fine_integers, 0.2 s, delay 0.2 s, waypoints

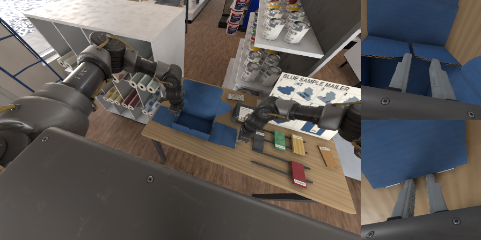R 496 -220 12, 0 0 -100, 99 -13 0, 19. L 524 172 78, 19 -1 -98, 98 -5 19, 28. Base. Camera 109 20 684, 51 17 -85, 31 -95 0
49591,-22035,1204,23548,20759,-12,1867,52416,17176,7817,21747,20590,2054,2829,0,0,0

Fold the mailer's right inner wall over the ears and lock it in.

50053,-21631,1757,24347,21596,-1948,1875,52693,17384,6324,21871,20707,1791,3135,1,0,5
